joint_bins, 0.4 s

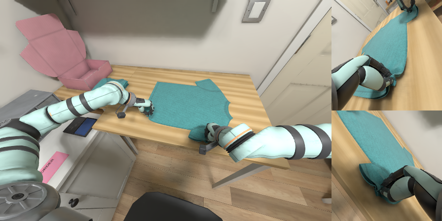R joints 87 53 -81 136 73 -100 125, 418 -69 14, 0 0 -100, 98 21 0, 0, tips 15 38 102, 19 48 105, 4 43 103. L joints 43 73 -33 117 98 -61 10, 486 221 13, 4 -6 -100, -61 79 -7, 0, tips 14 -38 102, 17 -48 105, 4 -43 103. Torso joints 188. Base. Camera 175 23 442, 62 21 -76, 26 -96 -5

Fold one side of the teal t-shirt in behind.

138 134 138 116 151 140 108 0 128 128 128 128 128 128 128 128 128 141 127 124 118 150 114 129 0 128 128 128 128 129 128 128 129 128 128 128 128 128
